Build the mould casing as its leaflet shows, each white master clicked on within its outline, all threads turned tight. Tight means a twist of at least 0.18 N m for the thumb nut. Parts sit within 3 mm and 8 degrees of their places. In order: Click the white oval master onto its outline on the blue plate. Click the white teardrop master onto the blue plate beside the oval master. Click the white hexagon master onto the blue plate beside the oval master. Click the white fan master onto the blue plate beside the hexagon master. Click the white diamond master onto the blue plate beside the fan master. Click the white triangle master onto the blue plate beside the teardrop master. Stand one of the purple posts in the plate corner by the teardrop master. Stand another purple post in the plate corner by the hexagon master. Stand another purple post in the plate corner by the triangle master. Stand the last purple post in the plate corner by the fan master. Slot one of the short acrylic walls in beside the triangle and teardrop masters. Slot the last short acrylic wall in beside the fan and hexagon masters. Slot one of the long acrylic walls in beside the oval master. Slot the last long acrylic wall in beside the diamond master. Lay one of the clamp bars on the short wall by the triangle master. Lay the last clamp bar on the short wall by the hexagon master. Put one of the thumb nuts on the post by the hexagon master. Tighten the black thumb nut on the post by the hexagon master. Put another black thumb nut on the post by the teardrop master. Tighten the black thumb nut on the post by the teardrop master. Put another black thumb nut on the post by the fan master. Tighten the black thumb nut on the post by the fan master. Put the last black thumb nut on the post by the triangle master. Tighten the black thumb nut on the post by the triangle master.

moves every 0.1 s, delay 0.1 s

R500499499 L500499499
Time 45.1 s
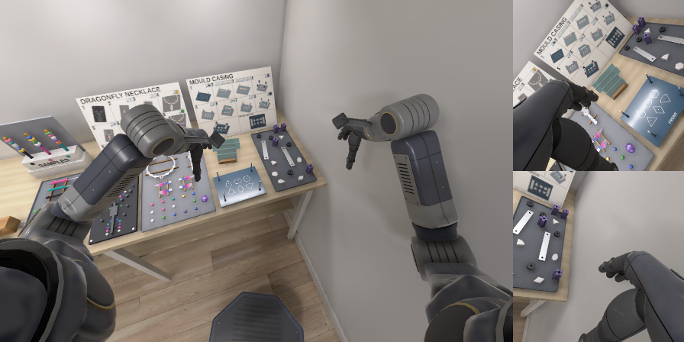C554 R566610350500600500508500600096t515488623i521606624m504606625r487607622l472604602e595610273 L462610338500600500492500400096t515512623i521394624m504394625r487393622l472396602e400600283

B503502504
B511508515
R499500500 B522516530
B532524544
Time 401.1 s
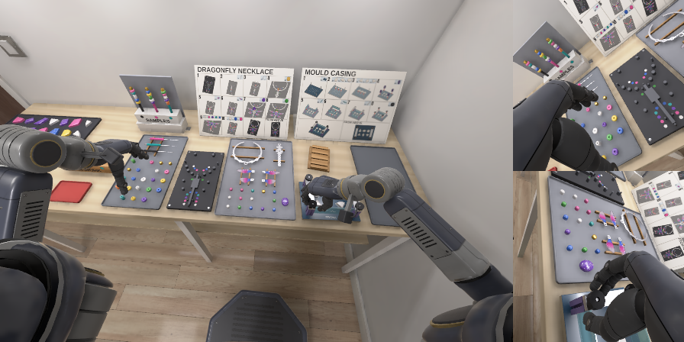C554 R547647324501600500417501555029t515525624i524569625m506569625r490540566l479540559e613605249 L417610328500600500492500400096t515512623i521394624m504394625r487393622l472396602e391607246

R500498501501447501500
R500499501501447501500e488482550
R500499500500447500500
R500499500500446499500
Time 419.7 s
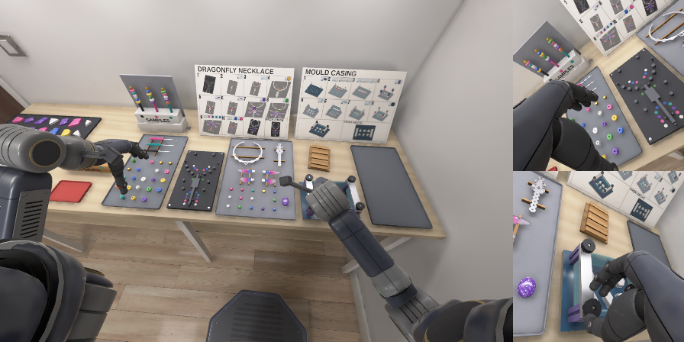C554 R546645326499600502547498588038t510516624i524569626m506569625r490540566l479539559e584628249 L417610328500600499492499400096t515512623i521394624m504394625r487393622l472396602e391607246

Rt506513500
Rt506514499
Rt504508499
Rt502500500i500504500m500503500
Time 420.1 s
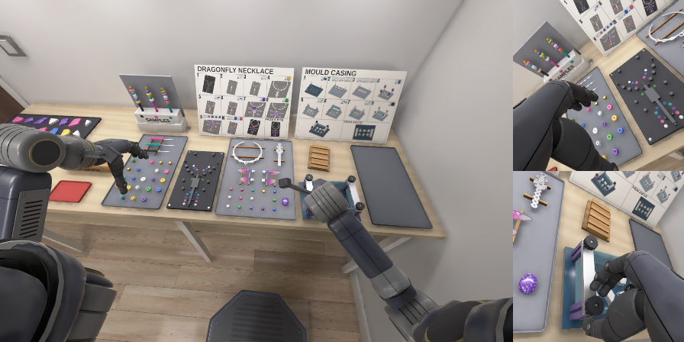C554 R546646325499600502546499589033t513521624i524569625m506569625r490540566l479539559e584628248 L417610328500600499492500400096t515512623i521394624m504394625r487393622l472396602e391607246

hold
R502496498
R504488497499499499500
R509481496499498499500t500493500i500506500m500507500
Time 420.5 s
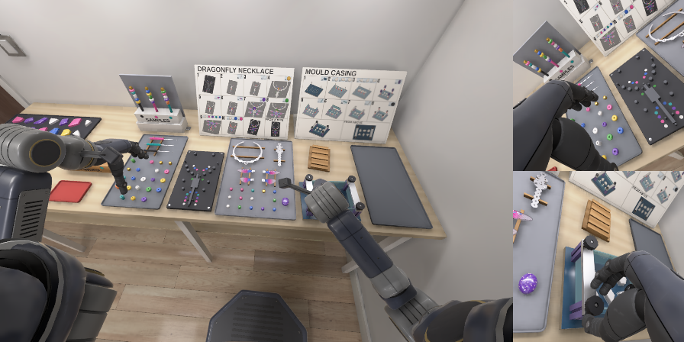C554 R547646325500600502546499589035t515522624i524572625m506572625r490540566l479539559e584628249 L417610328500600499492499400096t515512623i521394624m504394625r487393622l472396602e391607246

R519478497499496500500t500493500i500507500m500508500
R531479499500494500500t500494500
R542482500500492500500e521492484
R547484499500491500500e522491480
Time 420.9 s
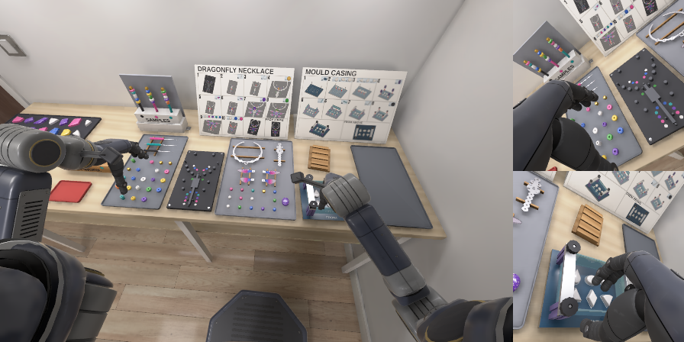C554 R553638325500600500542500591047t515516624i524578625m506578625r490540566l479539559e588626249 L417610328500600499492499400096t515512623i521394624m504394625r487393622l472396602e391607246

R547485499500491500500e520491480
R546486500500491500500e519489483
R547486500500491500500e520488484
R547485500500491500500e520486486
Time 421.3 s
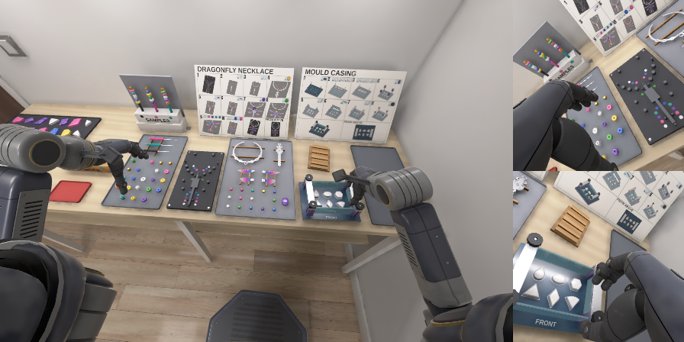C554 R575631325500600500528500596050t515515624i524579625m506580625r490540566l479539559e597622241 L417610328500600500492500400096t515512623i521394624m504394625r487393622l472396602e391607246

R548485500501491500500e519485488
R546486499501491500500e518485490
R541488499500492500500e515486493
R531491499500494500500e511488496
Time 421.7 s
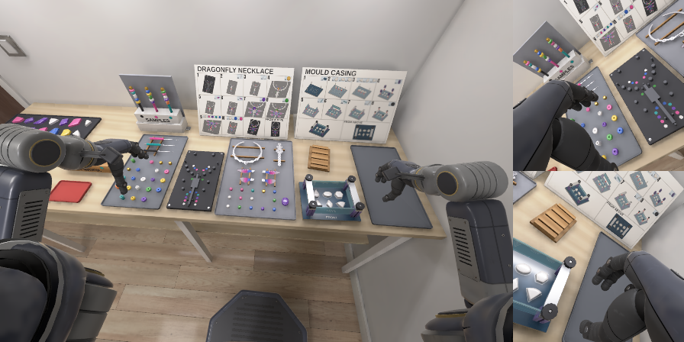C554 R595624326500600501514499599050t515515624i524579625m506580625r490540566l479539559e606615235 L417610328500600499492499400096t515512623i521394624m504394625r487393622l472396602e391607246

R516496499
R504499499
hold
hold
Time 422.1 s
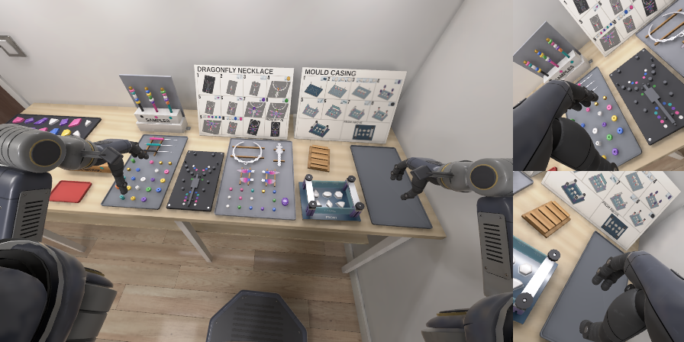C554 R604622326500600500509500600050t515515624i524579625m506580625r490540566l479539559e608612234 L417610328500600499492499400096t515512623i521394624m504394625r487393622l472396602e391607246

hold
hold
R499500499
hold
R499500499
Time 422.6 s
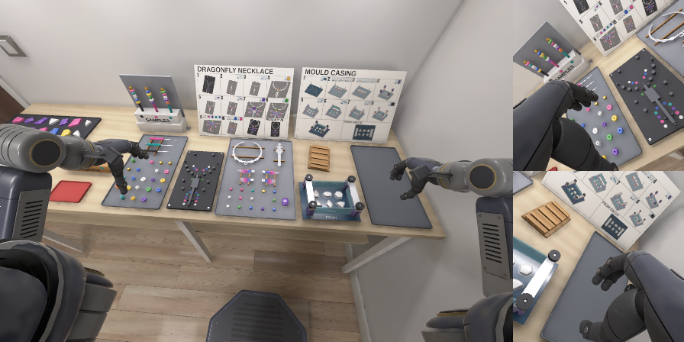C554 R604622326500600500509500600050t515515624i524579625m506580625r490540566l479539559e608612234 L417610328500600499492499400096t515512623i521394624m504394625r487393622l472396602e391607246

hold
hold
hold
hold
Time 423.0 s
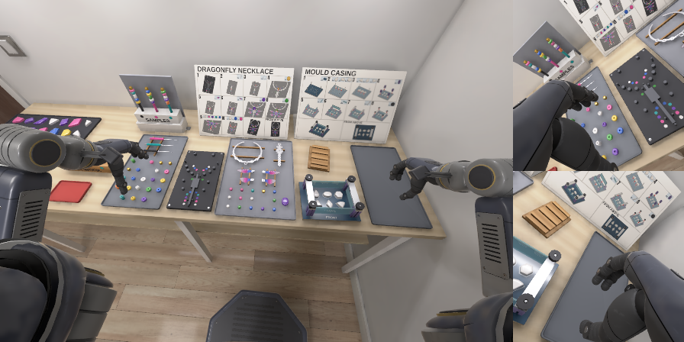C554 R603622326500600500509500600050t515515624i524579625m506580625r490540566l479539559e608612234 L417610328500600499492499400096t515512623i521394624m504394625r487393622l472396602e391607246

hold
hold
hold
hold
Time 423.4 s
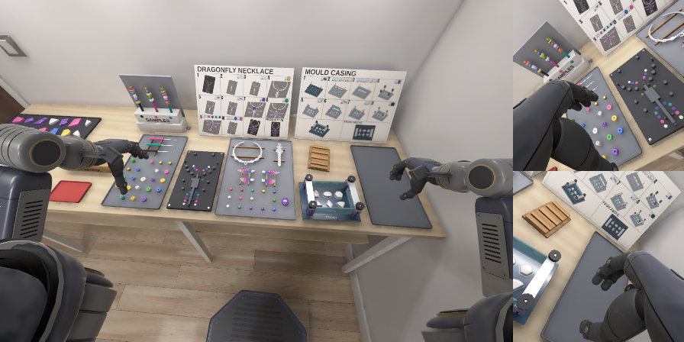C554 R603622326500600500509500600050t515515624i524579625m506580625r490540566l479539559e608612234 L417610328500600499492499400096t515512623i521394624m504394625r487393622l472396602e391607246

done
